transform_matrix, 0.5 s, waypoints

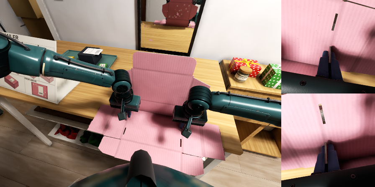R 409 -179 819, 15 -3 -99, 20 98 0, 3. L 459 57 834, 11 -3 -99, 22 98 -1, 2. Base. Head 0 45. Camera 111 0 1311, 71 0 -71, 0 -100 0
right matrix: -0.968 0.197 0.155 0.409 0.194 0.980 -0.030 -0.179 -0.157 0.001 -0.988 0.819; gripper: 0.003
left matrix: -0.969 0.222 0.108 0.459 0.220 0.975 -0.030 0.057 -0.112 -0.006 -0.994 0.834; gripper: 0.002
base: 0.000 0.000 0.000
head: 0.002 0.783

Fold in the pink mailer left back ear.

right matrix: -0.961 0.229 0.155 0.415 0.226 0.974 -0.032 -0.208 -0.158 0.004 -0.987 0.815; gripper: 0.000
left matrix: -0.962 0.252 0.109 0.471 0.249 0.968 -0.038 0.026 -0.115 -0.010 -0.993 0.832; gripper: 0.000
head: 0.005 0.783
